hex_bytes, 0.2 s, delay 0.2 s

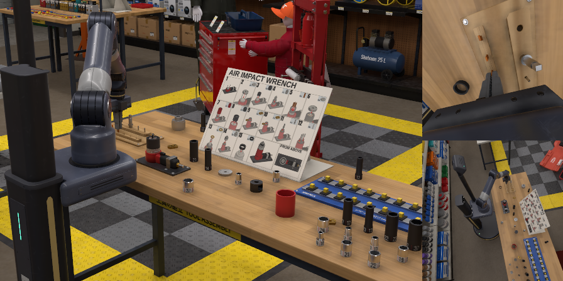R -380 786 2454, 0 100 -1, 68 0 73, 2. Base. Camera 833, 0 33 95, 100 0 0

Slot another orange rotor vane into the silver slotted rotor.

7FD800720800800800FF3800800800
